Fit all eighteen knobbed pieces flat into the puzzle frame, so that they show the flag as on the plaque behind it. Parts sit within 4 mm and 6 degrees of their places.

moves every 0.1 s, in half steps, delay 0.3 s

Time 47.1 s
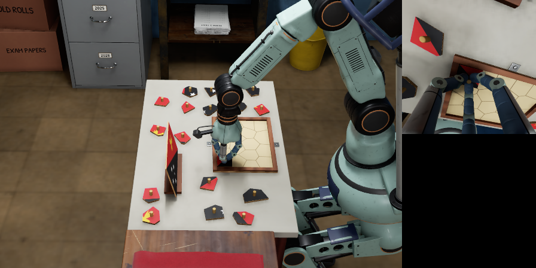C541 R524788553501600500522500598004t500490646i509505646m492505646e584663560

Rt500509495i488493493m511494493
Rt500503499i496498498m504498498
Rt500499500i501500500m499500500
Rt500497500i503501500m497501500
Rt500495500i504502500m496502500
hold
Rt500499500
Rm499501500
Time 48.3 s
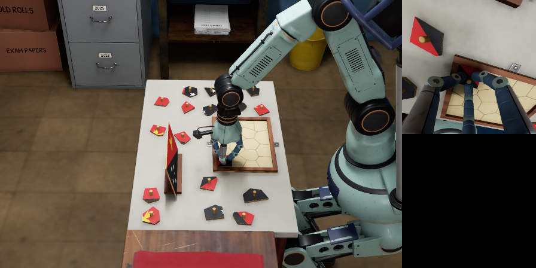C541 R524788553501600500522500598014t500485646i513507646m487507646e584663560

R491460519500514500500i500501500m499501500
R481466535500528500500t500499500
R468474552500542500500
R453488565500554500500
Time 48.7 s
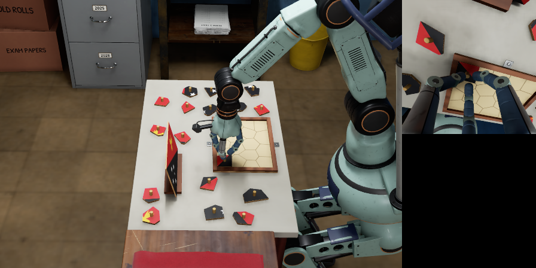C541 R523782554500600500525500597016t500484646i514508646m486508646e587662560

R440498571500564500500
R428500570502568499500
R422500561502566499500
R425504547500560500500
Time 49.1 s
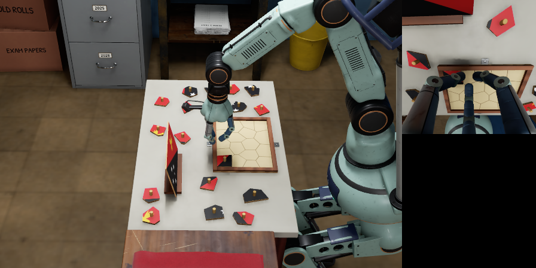C541 R515778566500600499556500583017t500483646i514508646m486508646e585662562

R432508535501552502500
R445514525503540501500
R461518515503528501500
R477516508501516502500
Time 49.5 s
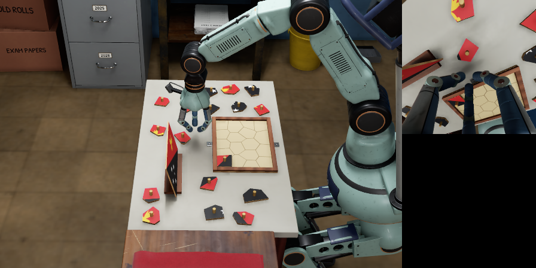C541 R499778578501600499588499548017t500483646i514508646m486508646e573669566

R488508503501508502500
R496504500
R499502498500500500500
R500500500
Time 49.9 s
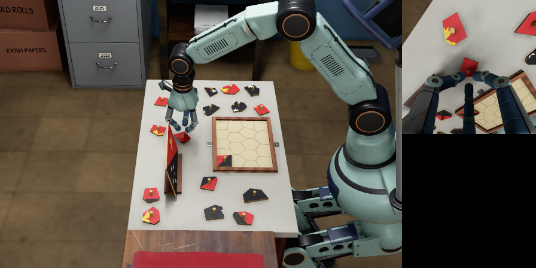C541 R491781581501600500595499530017t500483646i514508646m486508646e566675568

hold
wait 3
R500510500
R499520503
R499528503
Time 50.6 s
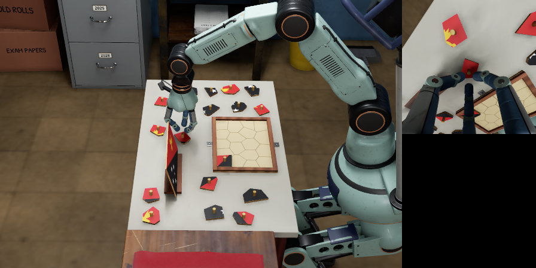C541 R491782581501600500596499530017t500483646i514508646m486508646e565676568

R500530500
R500524500
R500516500
R500508500
